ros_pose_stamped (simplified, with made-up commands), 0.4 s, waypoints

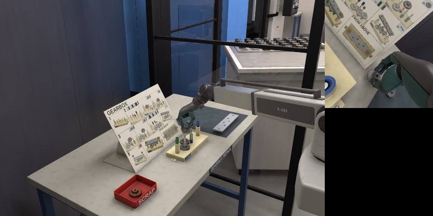R 785 -285 39, 0 0 -100, 95 30 0, 20, tips 15 30 122, 24 64 123, 6 65 122, -8 29 64, -17 31 57. Base. Camera 22 999 778, 53 -75 -39, -82 -57 -3
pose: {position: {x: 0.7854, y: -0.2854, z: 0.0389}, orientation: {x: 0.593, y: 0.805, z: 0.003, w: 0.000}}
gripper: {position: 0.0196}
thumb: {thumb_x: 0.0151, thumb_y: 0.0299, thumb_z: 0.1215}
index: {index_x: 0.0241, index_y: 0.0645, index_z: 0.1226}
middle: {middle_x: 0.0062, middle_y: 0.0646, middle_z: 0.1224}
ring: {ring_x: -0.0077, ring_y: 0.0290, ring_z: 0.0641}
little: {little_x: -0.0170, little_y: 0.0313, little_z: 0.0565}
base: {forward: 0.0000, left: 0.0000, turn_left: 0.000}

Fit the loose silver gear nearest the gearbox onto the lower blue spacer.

pose: {position: {x: 0.7852, y: -0.2842, z: 0.0634}, orientation: {x: 0.595, y: 0.803, z: 0.003, w: 0.000}}
gripper: {position: 0.0055}
thumb: {thumb_x: 0.0167, thumb_y: 0.0418, thumb_z: 0.1175}
index: {index_x: 0.0226, index_y: 0.0581, index_z: 0.1216}
middle: {middle_x: 0.0061, middle_y: 0.0595, middle_z: 0.1205}
ring: {ring_x: -0.0080, ring_y: 0.0289, ring_z: 0.0631}
little: {little_x: -0.0163, little_y: 0.0310, little_z: 0.0578}
base: {forward: -0.0003, left: -0.0003, turn_left: 0.000}
